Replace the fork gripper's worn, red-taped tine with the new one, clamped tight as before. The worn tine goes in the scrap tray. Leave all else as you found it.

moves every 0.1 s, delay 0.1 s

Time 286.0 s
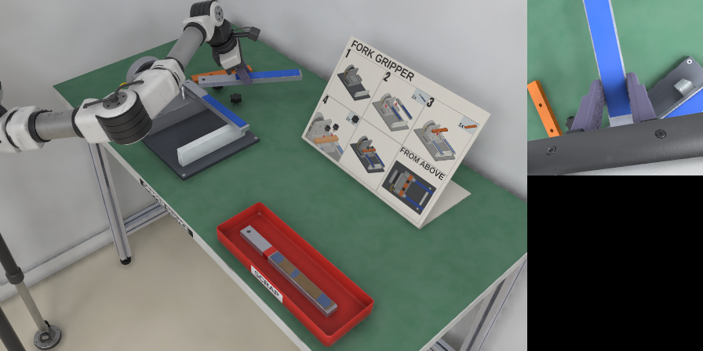C543 R489707566541589520508518402028e430669472

R442497472508524509500
R442500470505525508500
R442503470501527508500
R445507470496528507500
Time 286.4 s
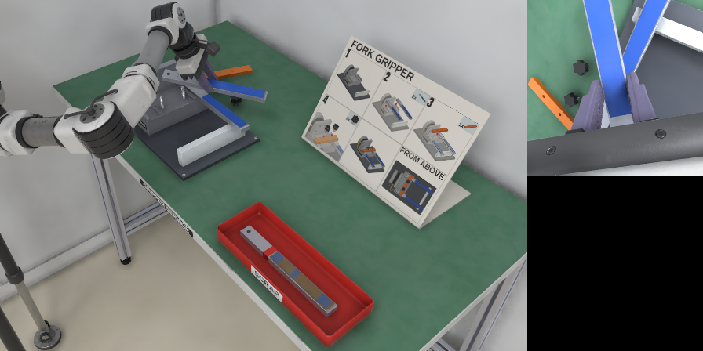C543 R463706553537592515467528410028e422663455

R449510471490528505500e492479502
R458512474485525503500
R467513479483521501500
R477514484481518500500
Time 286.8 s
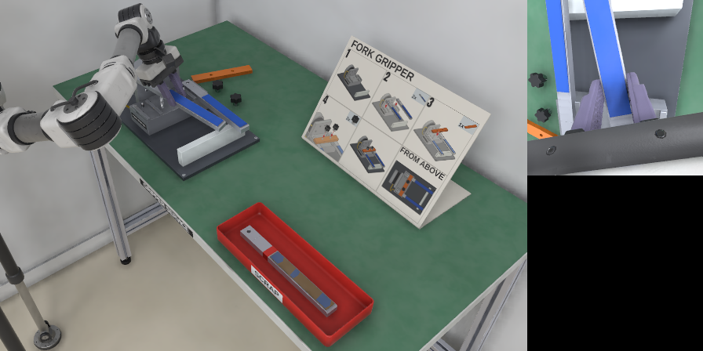C543 R445709543533594492438516424028e420656457

R485514488481515499500
R492510493487510499500
R497505498
R499502499
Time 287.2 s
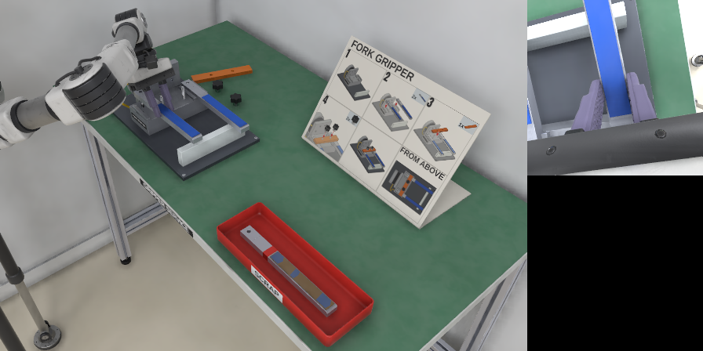C543 R438715537529588463422500437028e422650470

R500501500
hold
hold
hold
